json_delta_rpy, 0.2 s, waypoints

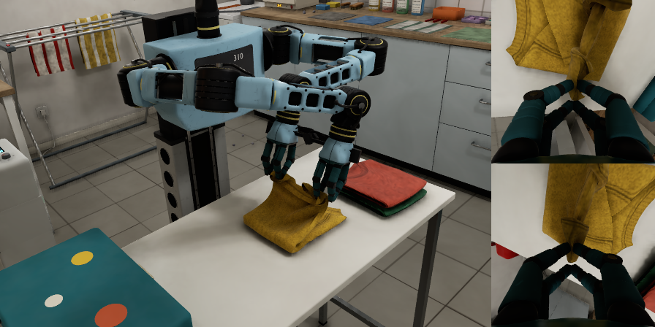R 483 -10 109, -1 -35 -94, -28 90 -33, 0, tips 19 -10 131, 19 6 130, -19 1 130, -19 -8 130. L 319 -20 110, 0 -35 -94, 28 -90 33, 1, tips 18 12 130, 19 -6 130, -19 -4 131, -19 4 132. Base. Camera 1085 -723 688, -69 55 -47, 65 76 -6

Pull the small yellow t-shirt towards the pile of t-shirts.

{"right": {"position": {"x": -0.3, "y": 11.8, "z": -18.4}, "rotation": {"roll": -2.5, "pitch": -0.5, "yaw": 0.0}, "thumb": {"thumb_x": 0.0, "thumb_y": 32.5, "thumb_z": -22.6}, "index": {"index_x": 0.0, "index_y": -40.8, "index_z": -36.9}, "middle": {"middle_x": 0.0, "middle_y": -38.0, "middle_z": -38.0}, "ring": {"ring_x": 0.0, "ring_y": 41.8, "ring_z": -36.5}}, "left": {"position": {"x": -0.1, "y": 10.7, "z": -19.2}, "rotation": {"roll": -2.7, "pitch": 0.0, "yaw": 0.0}, "grip": 0.00, "thumb": {"thumb_x": 0.0, "thumb_y": -31.1, "thumb_z": -20.5}, "index": {"index_x": 0.0, "index_y": 41.2, "index_z": -36.8}, "middle": {"middle_x": 0.0, "middle_y": 41.9, "middle_z": -40.9}, "ring": {"ring_x": 0.0, "ring_y": -42.9, "ring_z": -40.9}}, "base": {"forward": 0.1, "left": -0.1, "turn_left": 0.0}}
